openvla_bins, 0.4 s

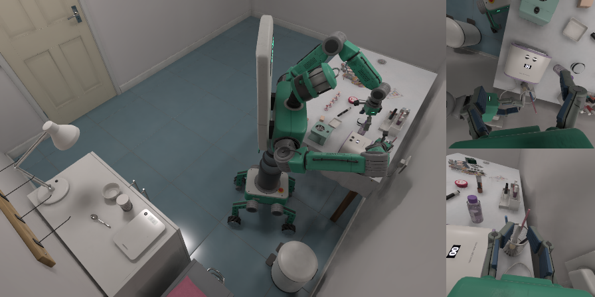R 948 -40 1517, 70 -26 66, 67 54 -50, 26. L 799 -152 1493, 1 63 78, 15 -77 62, 116. Base. Camera 1300, -1 -63 -78

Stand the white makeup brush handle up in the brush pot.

93 128 78 128 128 128 59 128 128 128 128 128 128 255 128 128 128
